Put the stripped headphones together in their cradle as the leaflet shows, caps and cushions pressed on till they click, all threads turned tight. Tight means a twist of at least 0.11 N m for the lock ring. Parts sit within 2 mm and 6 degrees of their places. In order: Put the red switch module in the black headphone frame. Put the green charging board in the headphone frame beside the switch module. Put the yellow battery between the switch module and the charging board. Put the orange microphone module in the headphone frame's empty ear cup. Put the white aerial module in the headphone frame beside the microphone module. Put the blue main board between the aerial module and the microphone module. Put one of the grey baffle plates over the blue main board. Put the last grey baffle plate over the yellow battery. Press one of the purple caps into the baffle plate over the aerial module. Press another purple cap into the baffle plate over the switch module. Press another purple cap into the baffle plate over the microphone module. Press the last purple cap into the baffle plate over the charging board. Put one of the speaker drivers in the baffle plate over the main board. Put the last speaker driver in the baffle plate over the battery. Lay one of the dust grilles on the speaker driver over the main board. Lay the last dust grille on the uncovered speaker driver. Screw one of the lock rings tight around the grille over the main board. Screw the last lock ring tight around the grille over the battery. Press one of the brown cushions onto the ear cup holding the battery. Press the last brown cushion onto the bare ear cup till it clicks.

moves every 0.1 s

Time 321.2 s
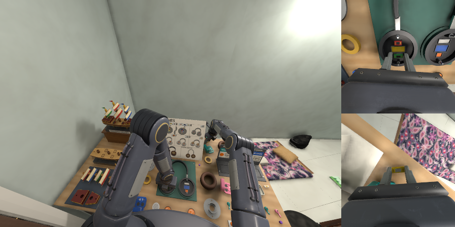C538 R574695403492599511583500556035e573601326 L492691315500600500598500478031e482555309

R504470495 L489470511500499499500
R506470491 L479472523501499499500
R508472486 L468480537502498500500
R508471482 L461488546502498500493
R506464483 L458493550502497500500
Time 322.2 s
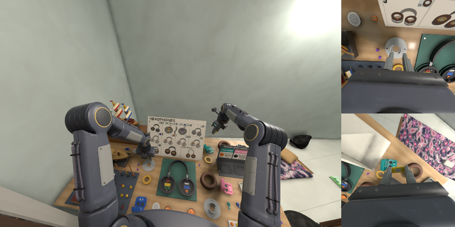C538 R579652395492599511583500556035e577570313 L458677355502600506599499485024e437553313

R495438494500502501500 L466498540
R488450488500504501500 L474502531501499500500
R477468479500505500500 L482510522501499500500
R466486470500506500500 L485518517
R458506463500508500500 L488520513
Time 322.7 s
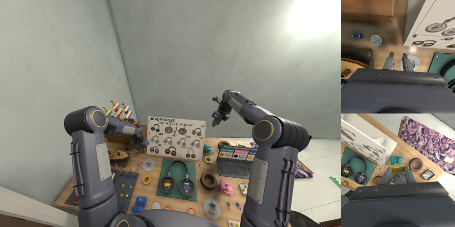C538 R571631387493599512586500551035e573556303 L445681370501600508599500487024e429561319

R454517459500509500500 L490517512
R452523458499510500500 L494512509
R452523458499511500500 L496508505
R452524458500511500500 L498504503
R454523458500511500500 L499501501
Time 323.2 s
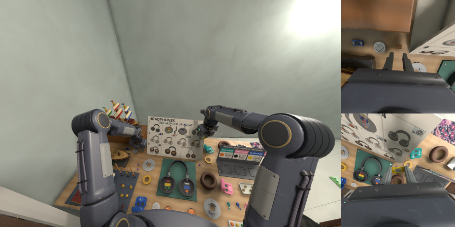C538 R547641366496599513594500534035e564544292 L441687375501600508599500487024e428567323

R452523458500511501500
R453522459500512501500
R454522459500512500500
R453523458499512500500
R452524457499511500500
